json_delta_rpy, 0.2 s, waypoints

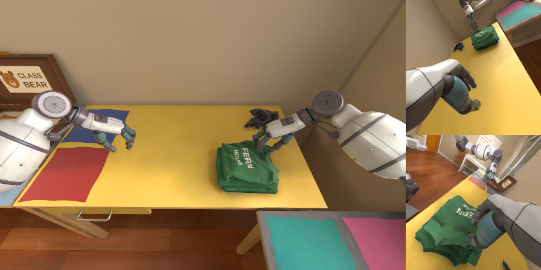R 625 -259 874, 0 15 -99, 0 99 15, 32, tips 21 32 153, 30 84 155, 6 85 155. L 622 330 888, 0 0 -100, -34 94 0, 36, tips 22 -30 153, 30 -86 155, 6 -86 154. Base. Head 0 48. Camera 203 0 1422, 67 0 -74, 0 -100 0

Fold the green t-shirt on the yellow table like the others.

{"right": {"position": {"x": 1.0, "y": 3.8, "z": -14.0}, "rotation": {"roll": -0.5, "pitch": 0.0, "yaw": 0.0}, "thumb": {"thumb_x": -0.1, "thumb_y": -0.4, "thumb_z": 0.1}, "index": {"index_x": 0.0, "index_y": 0.3, "index_z": 0.0}, "middle": {"middle_x": 0.0, "middle_y": -1.0, "middle_z": -0.6}}, "left": {"position": {"x": -0.2, "y": -0.1, "z": 0.2}, "thumb": {"thumb_x": 0.0, "thumb_y": -0.2, "thumb_z": 0.0}, "index": {"index_x": 0.0, "index_y": 0.1, "index_z": 0.0}, "middle": {"middle_x": 0.0, "middle_y": 0.2, "middle_z": -0.1}}, "head": {"pan": 0.1, "tilt": 0.0}}
